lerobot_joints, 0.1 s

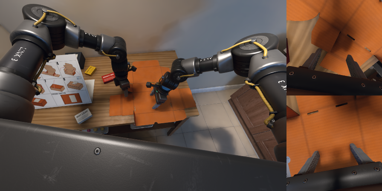R joints 84 7 -125 91 -36 1 67, 457 -3 817, -9 33 -94, 97 26 0, 85. L joints 89 20 -120 95 -63 2 110, 480 187 857, -11 3 -99, -81 -58 7, 70. Torso joints 794. Base. Head 8 60. Camera 110 10 1473, 49 7 -87, 14 -99 0
{"right_j1.pos": 83.9, "right_j2.pos": 7.3, "right_j3.pos": -124.6, "right_j4.pos": 90.5, "right_j5.pos": -36.1, "right_j6.pos": 1.5, "right_j7.pos": 67.4, "right_grip.pos": 77, "left_j1.pos": 88.9, "left_j2.pos": 20.1, "left_j3.pos": -119.7, "left_j4.pos": 95.2, "left_j5.pos": -63.4, "left_j6.pos": 2.0, "left_j7.pos": 110.1, "left_grip.pos": 63, "t1.pos": 793.6, "forward.pos": 0.0, "left.pos": 0.0, "turn_left.pos": 0.0, "pan.pos": 8.3, "tilt.pos": 60.3}

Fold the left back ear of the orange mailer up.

{"right_j1.pos": 82.2, "right_j2.pos": 6.6, "right_j3.pos": -125.3, "right_j4.pos": 88.5, "right_j5.pos": -35.3, "right_j6.pos": 1.2, "right_j7.pos": 66.2, "right_grip.pos": 77, "left_j1.pos": 88.6, "left_j2.pos": 22.2, "left_j3.pos": -120.9, "left_j4.pos": 95.6, "left_j5.pos": -61.3, "left_j6.pos": 1.7, "left_j7.pos": 107.4, "left_grip.pos": 63, "t1.pos": 793.7, "forward.pos": 0.0, "left.pos": 0.0, "turn_left.pos": -0.1, "pan.pos": 8.2, "tilt.pos": 60.2}
